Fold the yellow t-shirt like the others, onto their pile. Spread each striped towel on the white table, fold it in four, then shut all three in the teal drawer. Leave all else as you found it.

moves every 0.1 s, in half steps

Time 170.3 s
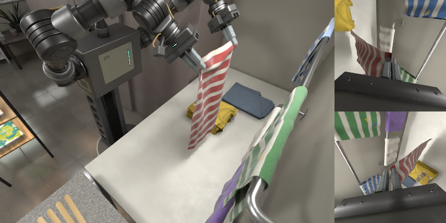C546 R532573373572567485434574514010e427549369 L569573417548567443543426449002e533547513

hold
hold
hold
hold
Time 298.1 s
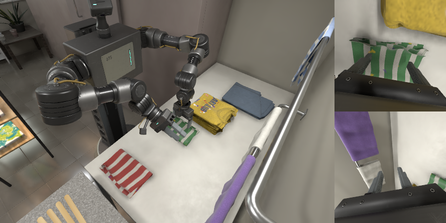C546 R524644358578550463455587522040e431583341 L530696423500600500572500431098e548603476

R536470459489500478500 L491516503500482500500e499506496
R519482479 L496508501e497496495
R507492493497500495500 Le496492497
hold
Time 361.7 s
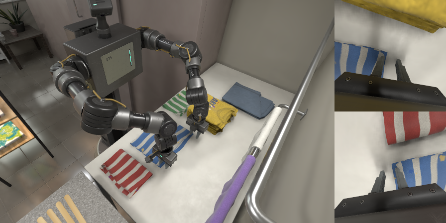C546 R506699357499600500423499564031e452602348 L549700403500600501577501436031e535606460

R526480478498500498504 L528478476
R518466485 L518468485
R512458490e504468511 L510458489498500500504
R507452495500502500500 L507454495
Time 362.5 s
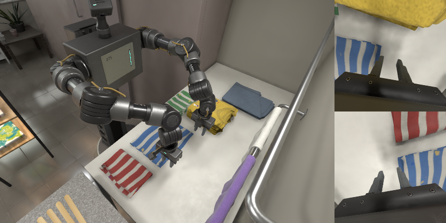C546 R510686353500600500423500564036e452593351 L552687400500600500576500436036e531600457

hold
hold
hold
hold
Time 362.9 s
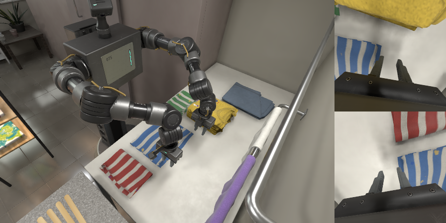C546 R510686354500600500423500564036e452593351 L553686400500600500577500436036e531599457

R490500511500494500500 L498500502500508500500
R480498523498486502500 L495500503500516500500
R470496540498476502500 L493500507498524500500
R462494553496468501503 L491500509498530500503
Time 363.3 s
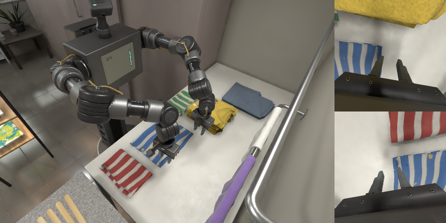C546 R506686359500600499417500556036e451592350 L552687400500600500569500427036e532599458

R461494561496464499500 L490500511498534500500
R462496563496464501500 L488500510500536500500
R466496564498464502500 L491500509498536500500
R472498563498464502500e508480513 L491502509498536500500
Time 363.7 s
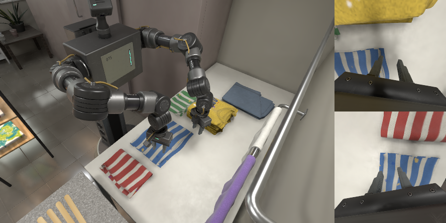C546 R499685371500600496406502534039e449588350 L550687402500600499549499413039e534596460

R476498563496464501500 L491502509498536500500
R480498566496464501500 L489502508500536500500
R484498564496464501500 L490502511500536500503
R487500563498464502503 L488502510500536500500
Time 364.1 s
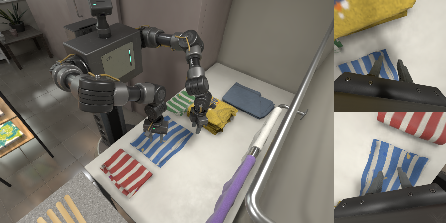C546 R495685383501600493400502510039e452585354 L548687404500600499526499404039e535593462

R493500562498466502500 L491502509498536500500e510496512
R497500562496464501500 L489502508498536500500
R503500563496464501500 L488504510498536500500
R504502565496464501504 L488504510500536500500
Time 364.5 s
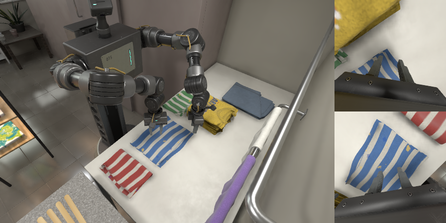C546 R494685395502600490401501485039e458584361 L545688406499600498502498400042e537592464

R508504570498464502500 L489504508500536500500
R511506572496466499500e542496557 L489504508498534500503
R517508575496464499500e545496565 L489506508498536500500
R521508578496464501500 L490508511500536500500
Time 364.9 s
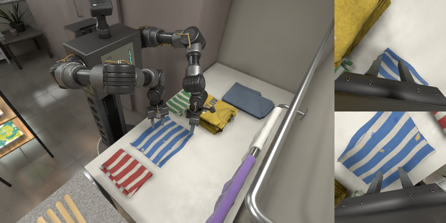C546 R497686409504599488408500462043e467583372 L543689407499600497478497403045e537591466

R523510576496464501500 L488510510500536502500e509506507
R523514574498466502503 L486512510500536502500e515516510
R528516571498466500500 L489512508498534500500
R530518569496464499500 L491514507498534500500
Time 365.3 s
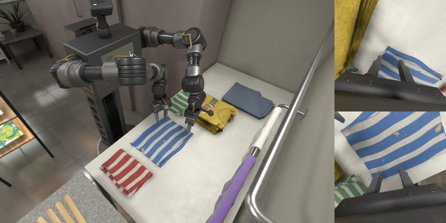C546 R502689424506599487419498441046e475585385 L541691409498600497455496411045e539592467

R532524568496464499500 L491518509498534500500
R531530561496468501500 L491522509500534500500e506514501
R527534549498474502500 L493526507500528500500e508522501
R521530534498480500500 L495524503500520500500e508524501
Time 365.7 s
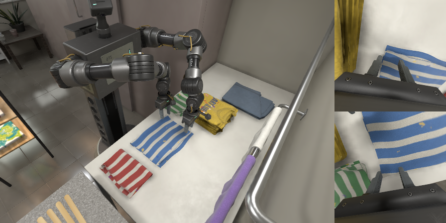C546 R507695435508599486433495426046e481589398 L540696411497600497438496422045e540594467

R512520516 L498514502
L496504499
hold
hold
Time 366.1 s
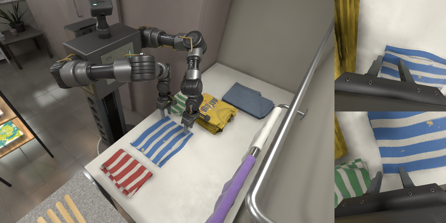C546 R508696436509599486435495424046e482591401 L539697411497600497436496424045e540596467

hold
R502504500 L502504500
R502510500 L500510500
R500518502 L500516500
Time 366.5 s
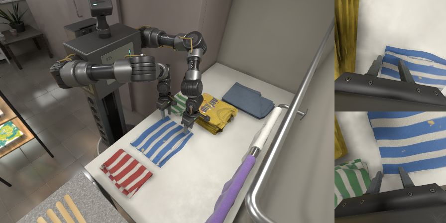C546 R508697436509599486435496424046e482592401 L539698411497600497436496423045e541597467

R500522500e505524495 L500520500
R502524500e505532491 L500524500
R502524500e505534491 L500524500
R502520500 L500520500
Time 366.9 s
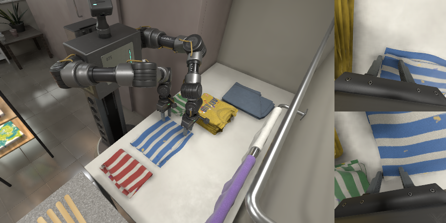C546 R509702436509599487435496424046e483598400 L539703411497600497436496424045e541600466

R500514500 L500514500
R500508500
hold
hold
hold
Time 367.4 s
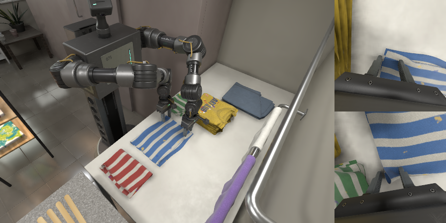C546 R509703436509599486435496424046e483599400 L539703411497600497436496423045e541601466

hold
R498504500500500500496e501508496 L498504500500500500496
R496504497500500500492e500514490 L498504498500500500490
Re500512490 L497504495500500500490
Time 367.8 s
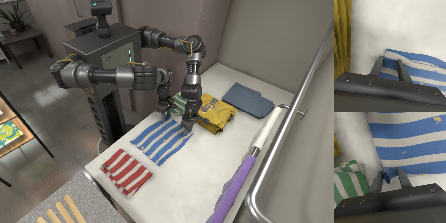C546 R509703436510599486435496424039e483600399 L539704410497600496436496424035e541601466

R495504495500500502495 L497504495500500500496
R495504495 L497504495
R497504495500500500495 L497504495500500500494
R495504493 L497504495
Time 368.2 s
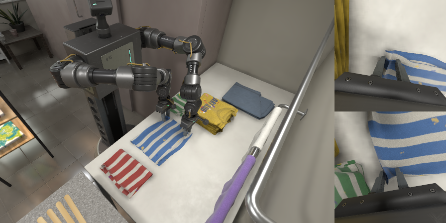C546 R508703436509599486435496424029e483601398 L538703410497600496436495424028e540601466

R497504493500500500496 L496504497502500500496
R497504493 L497504495
R497504495500500500496 L496506497502500500496
R497506495 L497506495500500500500
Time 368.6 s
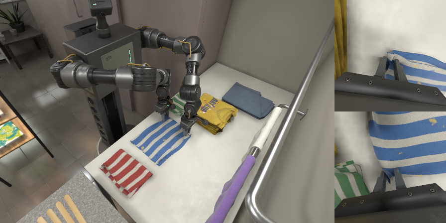C546 R507703435509599486435495424022e483601397 L538703409497600497436496423020e540601465

R497506495502500500495 L496506497500500500496
R497506493 L497506495
R497506495502500500495 L499506496502500500496
R497506495 L497506495
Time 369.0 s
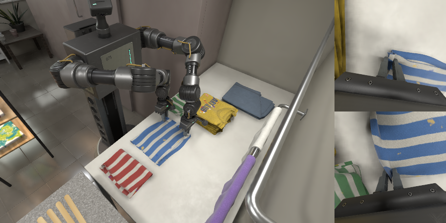C546 R507703434509599486435496424013e483601396 L537703408497600497436496423013e539602464

R497506495500500500493 L497508495500500500493
R495506493500500500493 L495508493500500500493
R493508495 L495508493500500500495
R495508495 L495508493500500500495
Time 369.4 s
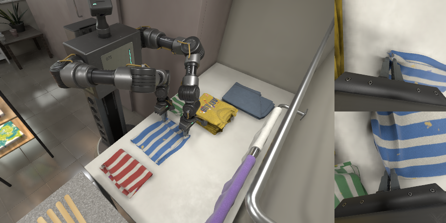C546 R506703433510599486435496424005e482601395 L536703407498600496436496423007e538602463

hold
hold
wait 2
R496502497 L500504498502500500500
R495496495 L499496496
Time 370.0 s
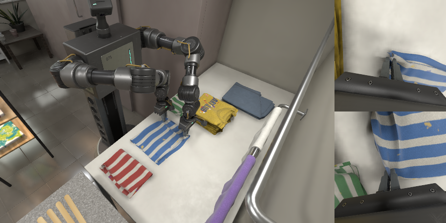C546 R506703433510599486435496424004e482600395 L536703407498600497436496423006e538602463

R495486495502500500500 L497488495502500498500
R495478495504498499500 L497478493503500496500
R492472497505498497500 L495472495505500497500
R492472497 L495470495
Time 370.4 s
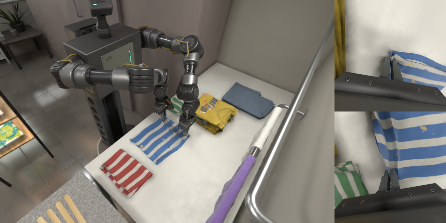C546 R504699432511599489435498424004e481598392 L535699406499600499436499423005e536599462

R495476495502500498500 L497476495502500498500
R499482496502500498500 L498484498502500498500
L500492500
hold
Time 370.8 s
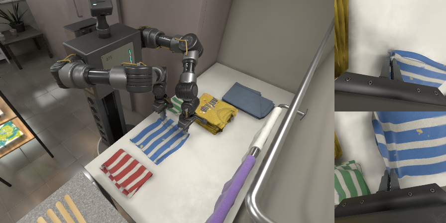C546 R504696431512599490435500424004e479595389 L535696405500600500436500423005e535597461

R498500502
hold
hold
R500500500
R500498500 L500498498
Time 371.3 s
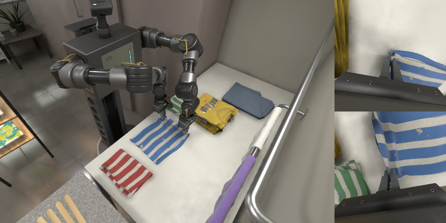C546 R504696431512599490435500424004e479595389 L535696406500600500436500423005e535597461

R496488497 L497488495
R493476493 L493476493
R486462488 L486462488
R480454483 L478454483500502500500
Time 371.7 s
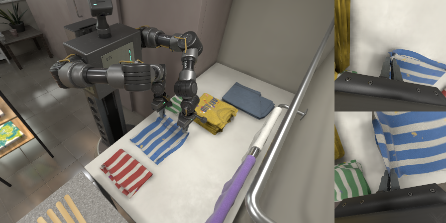C546 R502691429512599490435500424004e478592388 L533691404500600500436500423005e534594460

R477452478500502500500 L473452476
R473454476 L472456474
R472462472 L470462471
R470466471 L466466471500502500500
